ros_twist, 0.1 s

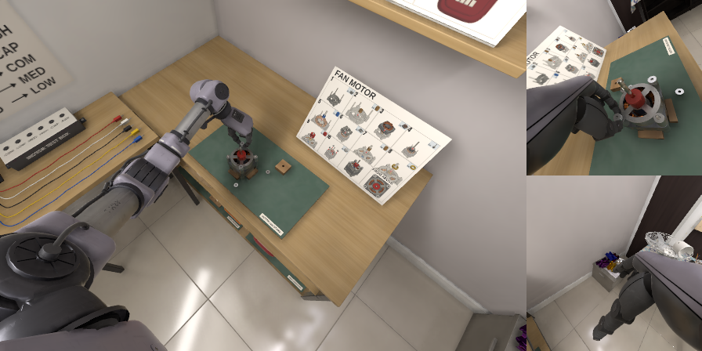R 402 -362 246, 31 13 -94, 38 -92 0, 96, tips 15 -12 123, 26 105 124, 5 106 125, -16 106 122, -40 102 103. L 521 445 102, 1 1 -100, -46 89 0, 1, tips 15 -36 123, 22 -59 124, 5 -43 66, -11 -40 59, -27 -38 54. Base. Head 43 63. Camera 206 43 833, 33 31 -89, 68 -73 0

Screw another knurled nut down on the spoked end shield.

right_twist: {linear: {x: 0.000, y: 0.000, z: 0.000}, angular: {x: 0.00, y: 0.00, z: 0.00}}
right_gripper: {position: 0.096}
right_thumb: {thumb_x: 0.000, thumb_y: 0.000, thumb_z: 0.000}
right_index: {index_x: 0.000, index_y: 0.000, index_z: 0.000}
right_middle: {middle_x: 0.000, middle_y: 0.000, middle_z: 0.000}
right_ring: {ring_x: 0.000, ring_y: 0.000, ring_z: 0.000}
right_little: {little_x: 0.000, little_y: 0.000, little_z: 0.000}
left_twist: {linear: {x: -0.002, y: -0.008, z: 0.001}, angular: {x: -0.04, y: 0.04, z: -1.56}}
left_gripper: {position: 0.000}
left_thumb: {thumb_x: 0.000, thumb_y: 0.000, thumb_z: 0.000}
left_index: {index_x: 0.000, index_y: 0.000, index_z: 0.000}
left_middle: {middle_x: 0.000, middle_y: 0.000, middle_z: -0.028}
left_ring: {ring_x: 0.000, ring_y: 0.000, ring_z: 0.000}
left_little: {little_x: -0.001, little_y: -0.003, little_z: -0.013}
cmd_vel: {linear: {x: 0.000, y: 0.000}, angular: {z: 0.00}}
head: {pan: 0.00, tilt: 0.00}
